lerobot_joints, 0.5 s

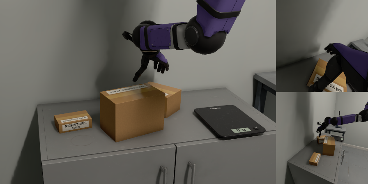R joints -19 16 70 45 -46 33, 567 54 123, 24 19 -95, 63 -77 1, 93, tips 15 -24 115, 21 118 110, 4 119 114, -13 119 111, -29 114 88. Torso joints 476. Camera -645 436 559, 89 -26 -37, -27 -96 2
{"j1.pos": -19.4, "j2.pos": 16.0, "j3.pos": 69.6, "j4.pos": 44.6, "j5.pos": -45.9, "j6.pos": 32.7, "grip.pos": 100, "thumb_x.pos": 15.1, "thumb_y.pos": -24.2, "thumb_z.pos": 115.5, "index_x.pos": 21.2, "index_y.pos": 117.6, "index_z.pos": 110.1, "middle_x.pos": 4.0, "middle_y.pos": 118.8, "middle_z.pos": 114.3, "ring_x.pos": -12.9, "ring_y.pos": 119.3, "ring_z.pos": 111.0, "little_x.pos": -29.0, "little_y.pos": 114.4, "little_z.pos": 88.1, "t1.pos": 476.3}

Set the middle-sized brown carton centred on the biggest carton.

{"j1.pos": -18.1, "j2.pos": 10.0, "j3.pos": 77.7, "j4.pos": 45.4, "j5.pos": -47.9, "j6.pos": 30.5, "grip.pos": 100, "thumb_x.pos": 15.0, "thumb_y.pos": -24.7, "thumb_z.pos": 115.7, "index_x.pos": 21.2, "index_y.pos": 117.8, "index_z.pos": 110.0, "middle_x.pos": 4.0, "middle_y.pos": 118.6, "middle_z.pos": 114.2, "ring_x.pos": -12.9, "ring_y.pos": 119.2, "ring_z.pos": 111.1, "little_x.pos": -29.1, "little_y.pos": 114.2, "little_z.pos": 88.2, "t1.pos": 476.3}
